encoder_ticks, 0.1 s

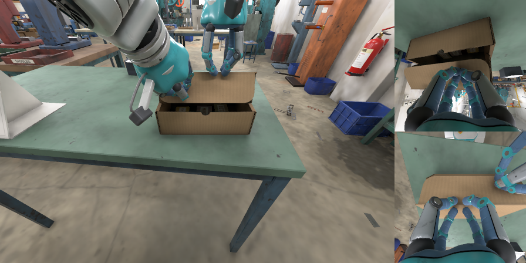R joints 80 23 -64 75 80 -96 21, 497 -49 168, -1 0 -100, 71 71 -1, 18, tips 0 -16 123, 15 0 123, 0 15 123, -16 0 123. L joints 94 34 -102 119 37 -67 62, 456 35 137, 64 -21 -74, -28 84 -47, 0, tips 0 6 124, 8 0 125, 0 -6 125, -8 0 125. Torso joints 486. Base. Head 0 40. Camera 161 0 269, 77 0 -64, 0 -100 0
2961,2314,1324,2906,2961,957,2283,18,0,-16,123,15,0,123,0,15,123,-16,0,123,3121,2435,885,3399,2466,1291,2750,0,0,6,124,8,0,125,0,-6,125,-8,0,125,486,0,0,2048,2048,2503

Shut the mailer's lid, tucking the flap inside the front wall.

2958,2316,1323,2908,2958,959,2284,20,0,-16,123,10,0,121,0,18,124,-16,0,123,3109,2429,880,3386,2455,1297,2749,0,0,0,121,0,0,121,0,2,121,1,0,120,486,0,0,2048,2047,2502
